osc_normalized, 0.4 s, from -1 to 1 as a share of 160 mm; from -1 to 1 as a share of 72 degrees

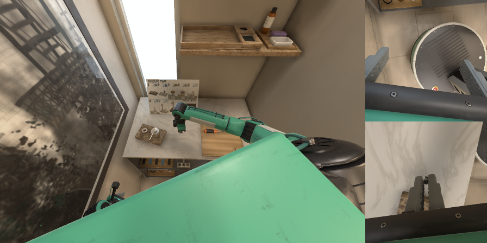R 538 -190 888, 0 -1 -100, -97 24 0, 8. L 279 200 830, 18 -35 -92, -66 -74 15, 110. Base. Head -23 54. Camera 120 -29 1622, 54 -22 -81, -39 -92 0

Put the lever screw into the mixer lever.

[0.210, 0.321, 0.054, 0.000, 0.003, 0.626, 1.00, 0.000, 0.000, 0.000, 0.000, 0.000, 0.000, -1.00, 0.000, 0.000, 0.000, 0.000, 0.000]
